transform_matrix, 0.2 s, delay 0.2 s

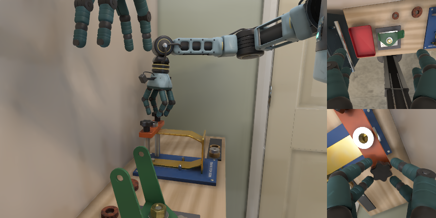R 537 -276 175, 5 7 -100, 94 -35 2, 29, tips 18 -23 131, 19 23 131, -19 23 131, -19 -23 131. L 428 142 379, 0 0 -100, 0 -100 0, 112, tips 19 66 131, 19 -66 131, -19 -66 131, -19 66 131. Base. Camera 227 471 349, 35 -91 -20, -93 -36 1
right matrix: 0.345 0.938 0.048 0.537 0.935 -0.347 0.068 -0.276 0.080 0.022 -0.997 0.175; gripper: 0.029; thumb: 0.018 -0.023 0.131; index: 0.019 0.023 0.131; middle: -0.019 0.023 0.131; ring: -0.019 -0.023 0.131
left matrix: 1.000 0.001 -0.002 0.428 0.001 -1.000 0.001 0.142 -0.002 -0.001 -1.000 0.379; gripper: 0.112; thumb: 0.019 0.066 0.131; index: 0.019 -0.066 0.131; middle: -0.019 -0.066 0.131; ring: -0.019 0.066 0.131
base: 0.000 0.000 0.000

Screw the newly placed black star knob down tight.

right matrix: 0.043 0.999 0.026 0.537 0.996 -0.044 0.076 -0.276 0.077 0.023 -0.997 0.175; gripper: 0.015; thumb: 0.018 -0.014 0.131; index: 0.019 0.016 0.131; middle: -0.019 0.015 0.131; ring: -0.019 -0.015 0.131
left matrix: 1.000 0.001 -0.001 0.428 0.001 -1.000 0.000 0.142 -0.001 0.000 -1.000 0.379
